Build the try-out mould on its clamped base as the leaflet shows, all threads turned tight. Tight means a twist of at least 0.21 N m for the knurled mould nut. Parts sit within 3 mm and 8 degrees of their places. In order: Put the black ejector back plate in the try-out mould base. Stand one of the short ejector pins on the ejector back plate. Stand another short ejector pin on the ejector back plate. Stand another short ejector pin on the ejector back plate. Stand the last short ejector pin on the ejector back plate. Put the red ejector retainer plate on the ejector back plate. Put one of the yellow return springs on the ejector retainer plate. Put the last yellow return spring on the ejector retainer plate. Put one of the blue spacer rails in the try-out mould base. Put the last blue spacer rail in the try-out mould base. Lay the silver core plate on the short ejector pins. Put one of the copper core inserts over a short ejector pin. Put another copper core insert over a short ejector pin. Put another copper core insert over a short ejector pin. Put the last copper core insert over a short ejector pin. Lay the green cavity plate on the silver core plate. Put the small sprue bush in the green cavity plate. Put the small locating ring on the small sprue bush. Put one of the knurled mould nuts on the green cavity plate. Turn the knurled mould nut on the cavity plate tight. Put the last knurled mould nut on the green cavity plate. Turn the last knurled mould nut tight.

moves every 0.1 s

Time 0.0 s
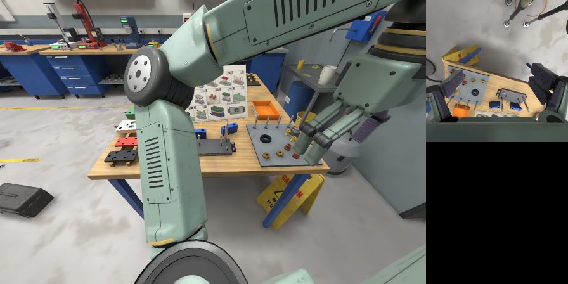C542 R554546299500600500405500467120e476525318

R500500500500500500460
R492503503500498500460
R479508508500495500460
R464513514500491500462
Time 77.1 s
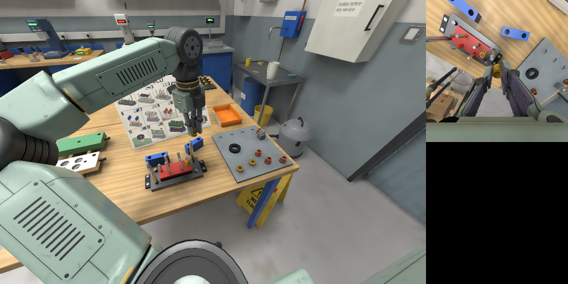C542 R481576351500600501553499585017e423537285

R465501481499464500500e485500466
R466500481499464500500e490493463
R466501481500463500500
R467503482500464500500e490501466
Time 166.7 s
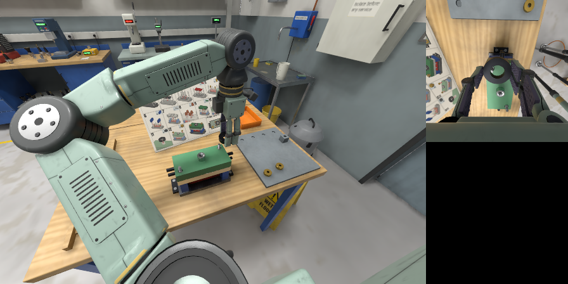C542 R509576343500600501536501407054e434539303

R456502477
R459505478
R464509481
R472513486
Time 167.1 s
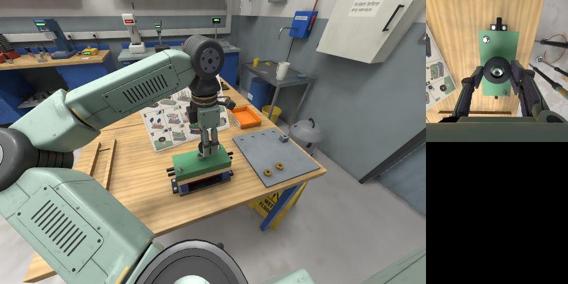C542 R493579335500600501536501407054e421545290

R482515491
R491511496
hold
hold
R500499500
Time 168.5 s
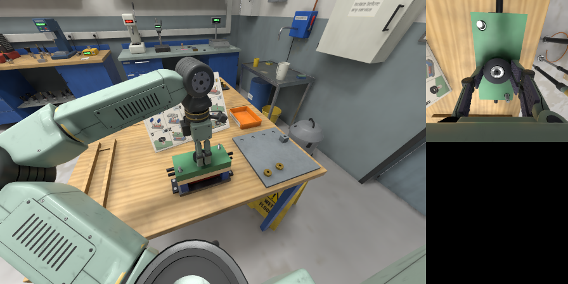C542 R490588333500600500536500407054e417547283

hold
hold
hold
R500501500500500500511
hold
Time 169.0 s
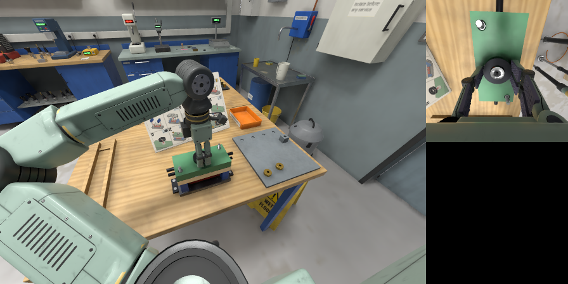C542 R490589334500600500536500407054e417548283

hold
hold
hold
hold
R501494500
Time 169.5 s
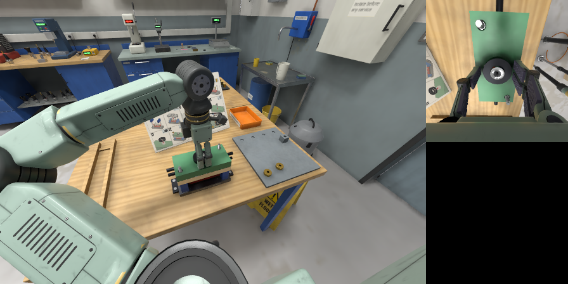C542 R490589334500600500536500407065e417548283

R502483500500499500500
R512477500500493500500
R528478501500483500500
R543485502500475500481e527473523
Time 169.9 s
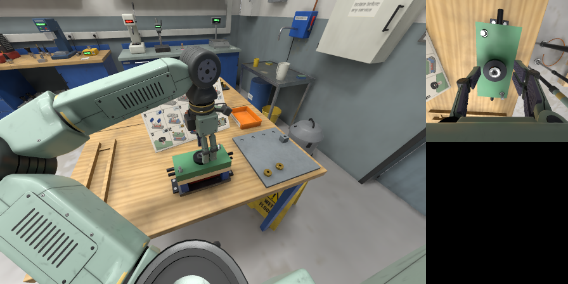C542 R495581334500600500546500411065e421541285

R550491503500471500500e530487537
R552496502500470499500e531501545
R553499503500469499500e534500543
R554503502500468499500e537501542
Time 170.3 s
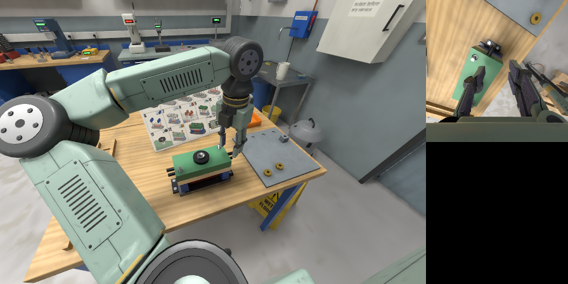C542 R516579335500600500579500438046e435537302

R554507502500468499500e539505540
R553513502500469499500e540510539
R550519502500470499500e539508533
R544526502501473500500e535512529
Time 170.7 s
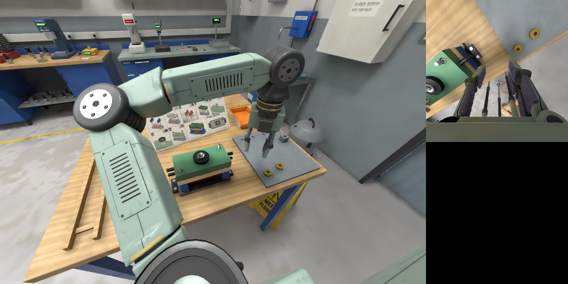C542 R538584335500600500597500478046e451539317

R539534502501477500500e531518526
R531538502500482499500e524517520
R524539502500485499500e517512513
R517536501501489499500e511510509
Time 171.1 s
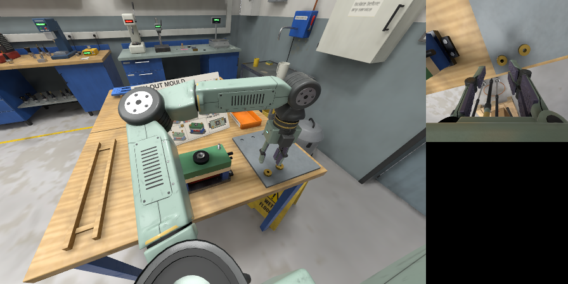C542 R552598336499600500600501506046e463545326

R510531500501494499500
R505522500500497499500
hold
hold
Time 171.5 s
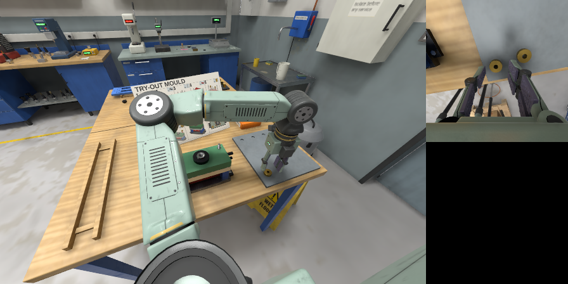C542 R555607336500600500599500512046e465548328

hold
hold
R498507500
R497514499
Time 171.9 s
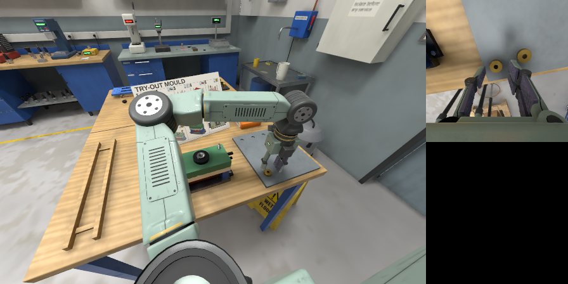C542 R554608336500600500599500512046e464548328

R498518499
R499516499500500500477
R500510500
R500505500
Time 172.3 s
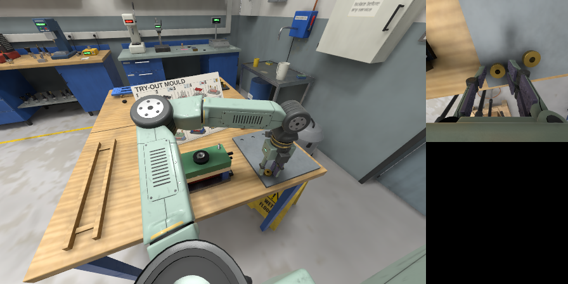C542 R554614336500600500599500512039e464551329

hold
hold
hold
R498488500500499500500
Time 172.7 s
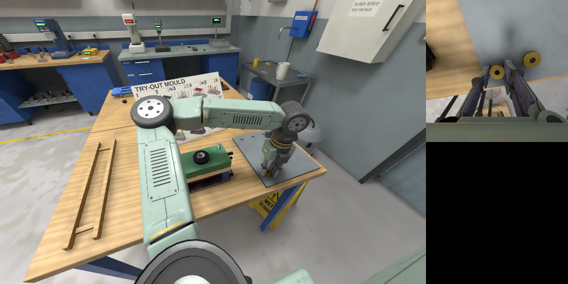C542 R554615336500600500599500512028e464551329

R495475501500497500494
R485465503500491500500
R474462506500485500500e478492487
R464464508500480500500e470501486
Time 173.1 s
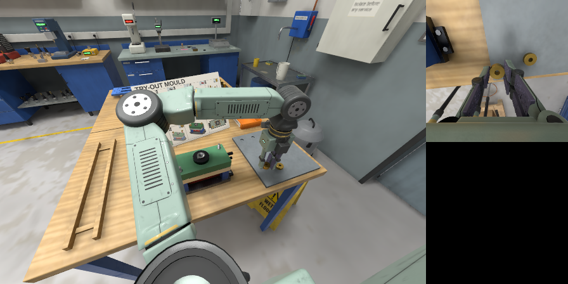C542 R548602337500600500597500524027e458546325

R459467509500476500500e468497482
R456470510500474501500e468489476
R453470510500472501500
R453474510499473500500
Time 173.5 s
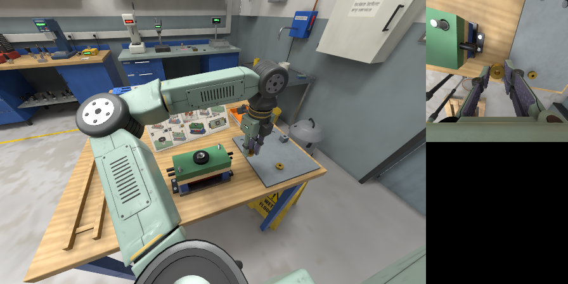C542 R530589341500600501582499557027e444543315

R453475510499473500500
R456479510500475501500
R459483509500476501500
R467494507500480501500
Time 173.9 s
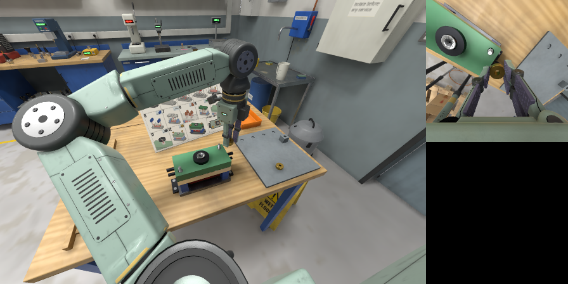C542 R512580345500600501557499582027e434539303

R475502505500485500500
R487505503500492500500e493504494
hold
hold
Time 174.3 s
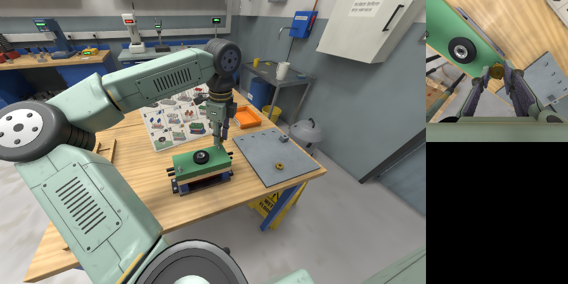C542 R505581346501600500544499590027e430539299

R500500500
hold
R499503500
R500505500499500501500
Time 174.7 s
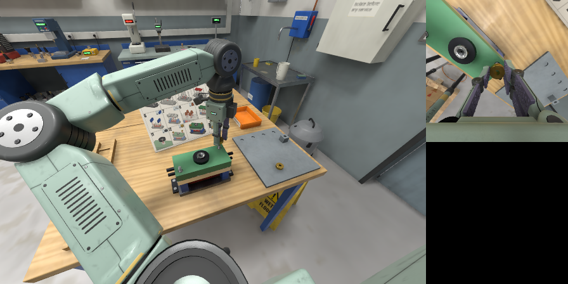C542 R505581346500600501544499590027e430539299

R500506500
R501506500
R500507500
R500507500
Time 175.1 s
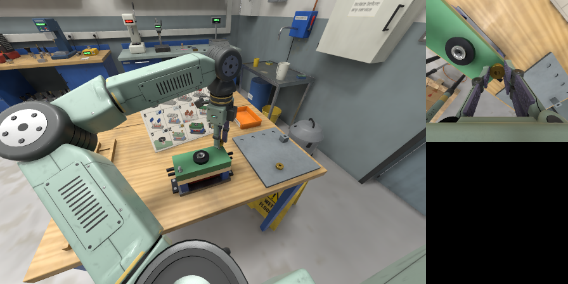C542 R505584346499600500544501590027e430540299

R500507500
R500506500
R500504500
hold
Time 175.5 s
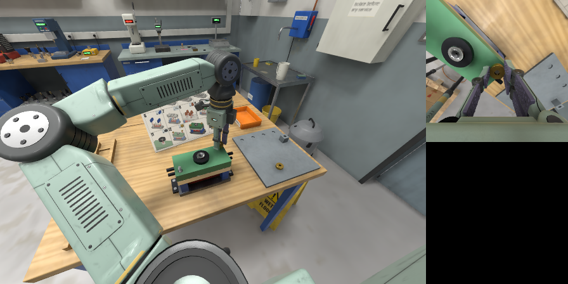C542 R505586346499600500544501590027e430541300

hold
R500501500500523500500
R500501501500545499500
R500501501500557499500
